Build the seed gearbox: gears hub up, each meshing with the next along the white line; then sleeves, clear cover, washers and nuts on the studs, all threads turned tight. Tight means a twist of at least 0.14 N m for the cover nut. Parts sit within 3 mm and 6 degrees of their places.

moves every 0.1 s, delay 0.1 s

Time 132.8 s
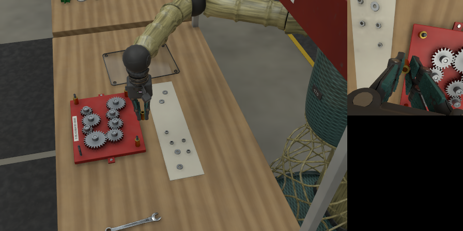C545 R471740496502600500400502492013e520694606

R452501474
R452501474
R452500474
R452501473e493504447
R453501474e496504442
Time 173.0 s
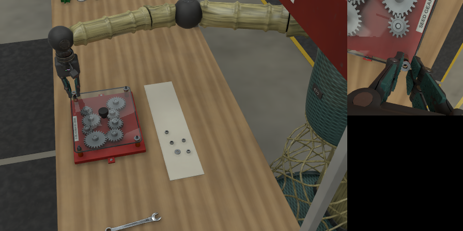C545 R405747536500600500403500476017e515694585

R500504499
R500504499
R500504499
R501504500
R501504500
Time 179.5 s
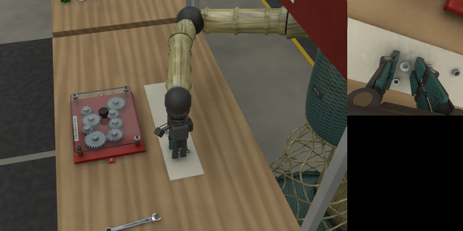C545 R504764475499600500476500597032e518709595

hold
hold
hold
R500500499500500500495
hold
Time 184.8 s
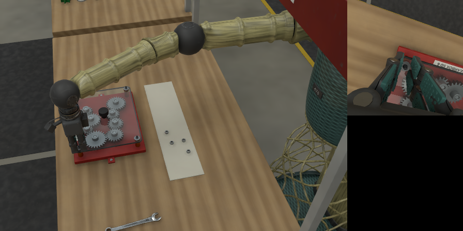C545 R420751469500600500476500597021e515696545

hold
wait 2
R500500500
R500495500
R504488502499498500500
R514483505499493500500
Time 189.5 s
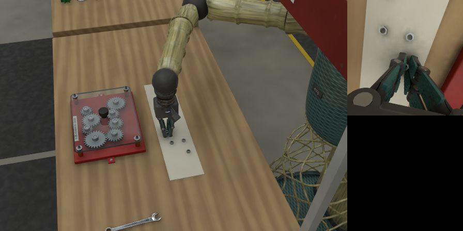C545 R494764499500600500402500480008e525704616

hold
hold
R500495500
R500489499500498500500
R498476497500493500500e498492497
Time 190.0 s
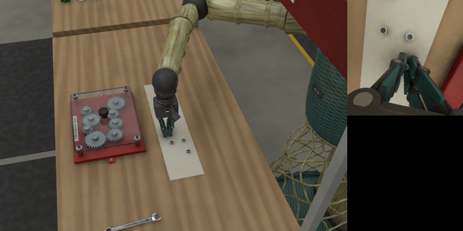C545 R494763499500600500402500480008e525704616

R494465495500486500500e497487496
R489466491500473500500e494483489
R485473488500462500500e493487485
R482482486500458500500e493492483
R482489487500457500500
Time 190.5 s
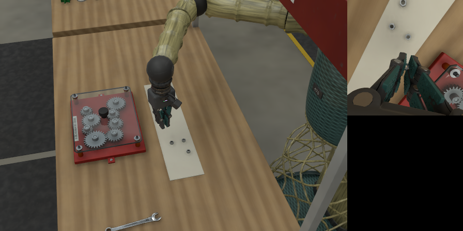C545 R490748495500600500417500444008e522697611

R483495487499457501500
R482498487499457501500e494497483
R482499487500457501500e494499482
R482500487500457501500e495499484
R483500486499457500500e495499483
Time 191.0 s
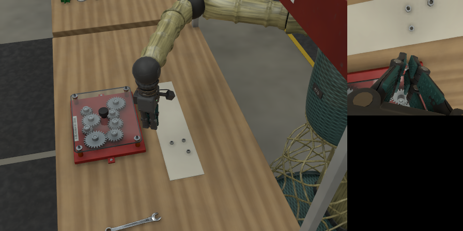C545 R480745488501600500485500401008e519695602

R483501487499457500500e495500482
R484502488499460501500e496501484
R486503490500465501500e497500487
R491504492500475501500
R494504495500485501500
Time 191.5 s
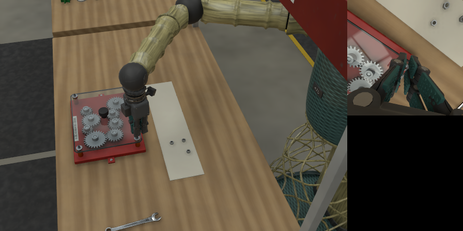C545 R470745482501600500558500419008e517694593

hold
hold
hold
hold
R500502499
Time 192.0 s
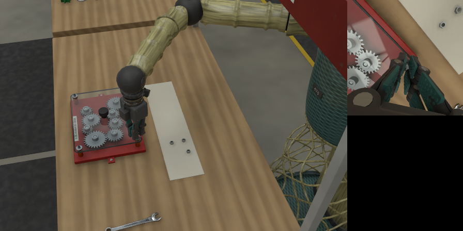C545 R469746480500600500568500427008e516695591

R500503499
R501503500500499500500
R501503500
R500504500
R500504499
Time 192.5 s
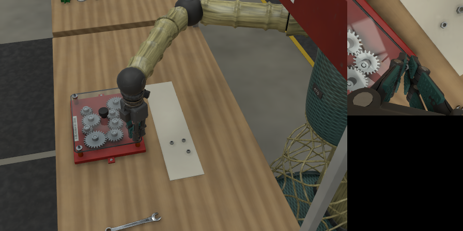C545 R469748480500600500569500427008e516695591

R500504499
hold
hold
R500502499500506500500
R500502500500513500500
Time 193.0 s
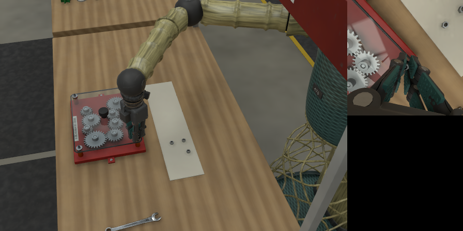C545 R469749481500600501568501427008e516696591

R500502500500521500500e500504500
R500502500500529500500
R500502499500539500500
R501502499500546500500e501504502
R500502499500550500500
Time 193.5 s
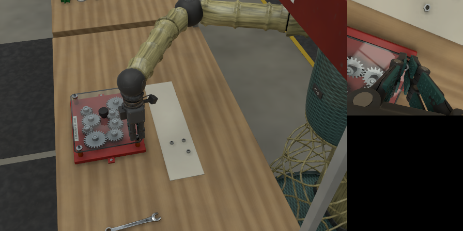C545 R469749481500600500520501402008e516696591

R500502499500551499500
R500502499500552500500e500504500
R501502499500552500500
R500502499500552500500e500506499
R500502499500552500500
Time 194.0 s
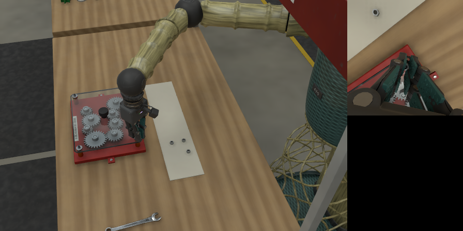C545 R469749481500600500430500428008e516697591

R500502499500551499500
R500502499500551499500e500502500
R500502499501552500500
R500502499501552500500e500504499
R500502499500552500500
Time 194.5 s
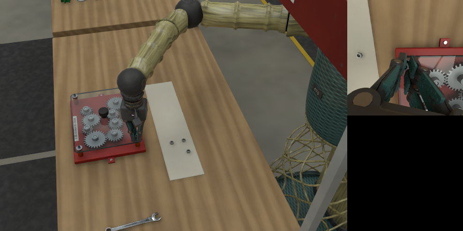C545 R469749481500600500400500508008e516698591

R500502499500552500500e500505499
R500502499501552499500
R500502499500552499500e500504499
R500501499500552500500
R500501499501552500500e500505498
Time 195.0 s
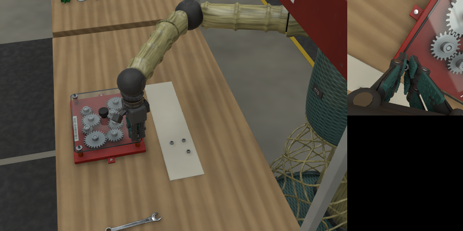C545 R469749481500600500460500592008e517700591

R500501499501552500500
R500501499500552500500
R500501499500552500500e500504499
R500501499500551500500
R500501499500551500500e500505499
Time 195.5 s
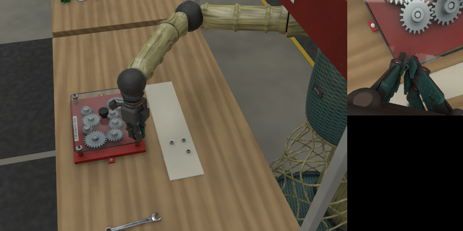C545 R469749481500600500554500584008e517701591

R500500499501552499500
R500500499501551499500e500506497
R500500499500544500500
R500500500500536500500
R500500500500526500500
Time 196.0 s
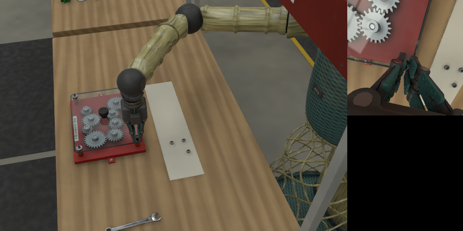C545 R469749481500600500599500516008e517704591

R500500499500516500512
hold
R500500499500498500500
R500500500500489500500
R501500500500480500500
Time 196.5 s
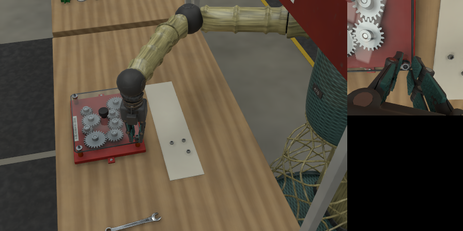C545 R469749480500600500600500493020e517704591

R501500500500469500500e500500500
R500499500500459500500
R500500500500454500500e499482502
R500499500499452501500
R501498500499451501500
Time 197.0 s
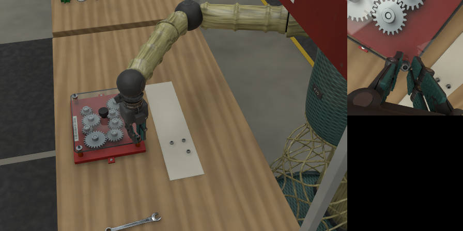C545 R469750480500600500581500559020e516700591

R501500500500450500500
R500501499500450500500
R500500499499451500500e500500500
R500499500499451500500
R500500500499451500500e500501500
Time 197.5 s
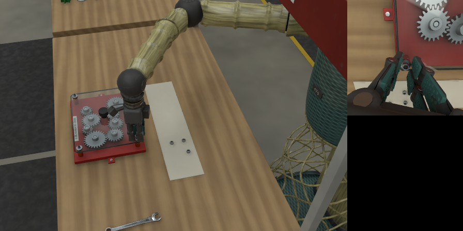C545 R469749480500600500500500600020e516697591

R500500500500450500500
R500500500500450500500
R501499499499451500500e500500500
R501499500499451500500
R500500500500450501500
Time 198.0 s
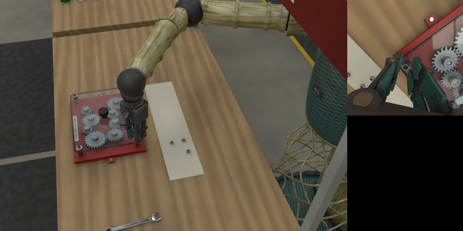C545 R469749480500600500419500558020e516696591

R500500500500450501500e500499500
R501499499499451500500
R500499500499451500500
R500500500500451500500e500501499
R500500500500451500500
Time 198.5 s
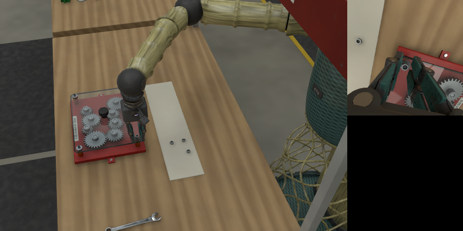C545 R469749481500600500405500468020e516695592

R500500499500450500500
R500500500500450500500e500499500
R501499500499451500500
R500499500499451500500
R500499500500452501500e500499500
